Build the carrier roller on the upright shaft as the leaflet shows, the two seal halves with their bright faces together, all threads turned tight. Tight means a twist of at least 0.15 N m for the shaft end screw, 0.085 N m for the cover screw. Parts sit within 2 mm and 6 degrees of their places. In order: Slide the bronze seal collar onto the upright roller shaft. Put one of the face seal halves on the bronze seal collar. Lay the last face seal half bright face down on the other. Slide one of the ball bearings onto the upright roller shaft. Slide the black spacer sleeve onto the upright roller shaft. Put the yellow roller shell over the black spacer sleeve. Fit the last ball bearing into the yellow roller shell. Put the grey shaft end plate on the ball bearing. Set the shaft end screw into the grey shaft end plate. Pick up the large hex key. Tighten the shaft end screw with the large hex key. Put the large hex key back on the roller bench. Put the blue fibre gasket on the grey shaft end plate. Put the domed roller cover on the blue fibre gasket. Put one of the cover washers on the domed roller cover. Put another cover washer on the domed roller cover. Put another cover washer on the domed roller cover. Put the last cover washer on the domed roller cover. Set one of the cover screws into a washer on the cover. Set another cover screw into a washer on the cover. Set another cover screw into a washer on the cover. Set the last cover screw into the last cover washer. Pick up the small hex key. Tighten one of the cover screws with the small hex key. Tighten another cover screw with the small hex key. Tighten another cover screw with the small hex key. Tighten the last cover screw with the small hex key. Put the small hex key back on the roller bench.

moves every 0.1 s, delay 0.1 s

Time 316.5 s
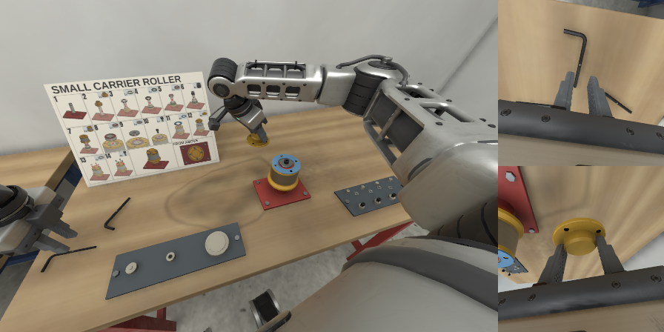C543 R513568359543587525452499588046e560520334 L402591288500600500479500598022e380521221

R513479444499538500500e502465495
R511482447499535499500e503472495
R508490459499527499500e505479495
R505497472499519500500e503486496
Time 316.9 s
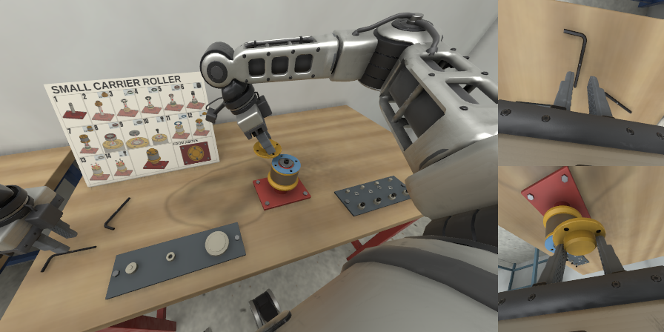C543 R518562338550587502498499600046e562508332 L402591288500600500479500598022e380521221

R502500485499510500500e502493498 L500500500
Re500496499
R499500500500501500500
R500499500
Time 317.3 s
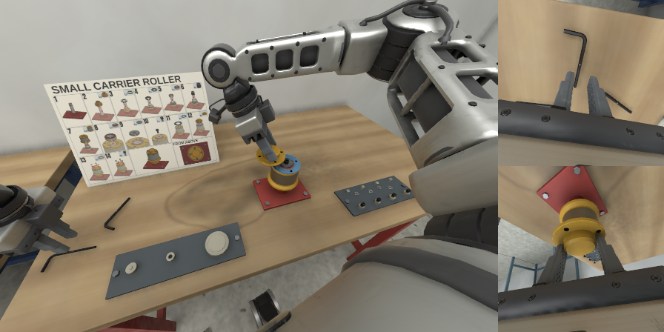C543 R518562334550587497507500600046e562506331 L402591288500600500479500598022e380521221

R500499500
R501500500
R508501499e507497498
R517502498e515492495
